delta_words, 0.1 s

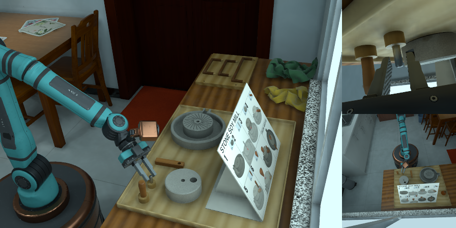R -140 927 991, 55 58 -60, 74 0 67, 24. Camera 1759, -4 56 83, 100 7 0

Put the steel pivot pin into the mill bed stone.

R right 3 down 4 near 4 tipaway 0
